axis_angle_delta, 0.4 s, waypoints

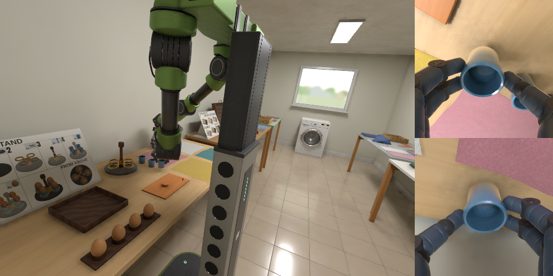R 727 -454 864, 21 9 -97, -38 92 1, 39, tips 0 -28 145, 12 29 146, -12 27 146. L 405 -154 890, 7 -12 -99, 86 50 0, 39, tips 0 28 145, 12 -28 146, -12 -28 146. Base. Camera -336 763 1381, 42 -87 -26, -88 -46 11

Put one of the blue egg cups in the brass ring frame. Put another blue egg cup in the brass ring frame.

right position: -0.2 0.0 1.2; gripper: 2.4; thumb: 0.0 0.9 -0.2; index: 0.0 -0.9 -0.2; middle: 0.0 -0.6 -0.1
left position: 1.7 3.5 3.6; rotation: 0.00 0.02 -1.00 2.6; gripper: 2.4; thumb: 0.0 -0.9 -0.2; index: 0.0 0.9 -0.2; middle: 0.0 0.9 -0.2
base: 0.0 0.0 0.0
